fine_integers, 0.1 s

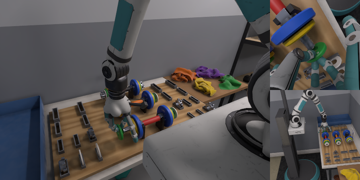R 437 159 116, 0 0 -100, -1 100 0, 6, tips 0 -11 146, 89 -29 145, 6 10 146, -6 10 146, -90 -29 145. Base. Camera -9 324 561, 76 -41 -50, -46 -89 1
43727,15922,11645,-149,31380,-11,647,0,-1051,14602,8941,-2880,14519,597,997,14550,-634,969,14621,-8972,-2933,14465,0,0,0

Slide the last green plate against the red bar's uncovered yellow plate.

43696,15153,11593,-141,31402,-127,1748,0,1925,12198,8980,-2896,14472,-503,-1402,12750,650,-1554,12619,-8874,-2934,14466,1,-10,-2
